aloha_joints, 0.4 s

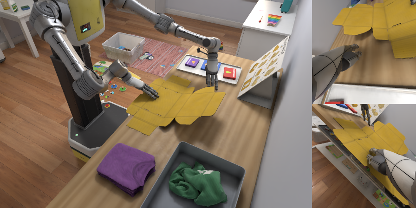R joints 57 29 -114 118 -1 -81 117, 428 5 740, 6 2 -100, 97 24 6, 39, tips 31 107 98, 29 155 105, 4 168 106, -19 157 105. L joints 48 32 -28 52 72 -69 -54, 753 307 779, -5 8 -100, -48 87 9, 39, tips 30 -104 101, 29 -155 105, 5 -165 110, -19 -156 105. Torso joints 749. Base. Camera 1020 -849 1633, -36 64 -68, 87 49 0
[0.834, 0.550, -0.486, 0.905, 1.252, -1.204, -0.937, 0.38, 0.030, -0.104, 0.101, 0.029, -0.155, 0.105, 0.005, -0.165, 0.110, -0.019, -0.156, 0.105, 1.000, 0.499, -1.992, 2.054, -0.013, -1.415, 2.035, 0.37, 0.031, 0.107, 0.098, 0.029, 0.155, 0.105, 0.004, 0.168, 0.106, -0.019, 0.157, 0.105, 0.749, 0.000, 0.000, 0.000]

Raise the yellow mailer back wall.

[0.777, 0.544, -0.480, 1.021, 1.216, -1.176, -0.843, 0.38, 0.030, -0.105, 0.101, 0.028, -0.155, 0.106, 0.005, -0.166, 0.110, -0.019, -0.156, 0.105, 1.011, 0.501, -1.981, 2.046, 0.057, -1.377, 2.015, 0.39, 0.029, 0.099, 0.107, 0.029, 0.153, 0.107, 0.006, 0.158, 0.118, -0.019, 0.155, 0.107, 0.749, 0.000, 0.000, 0.000]
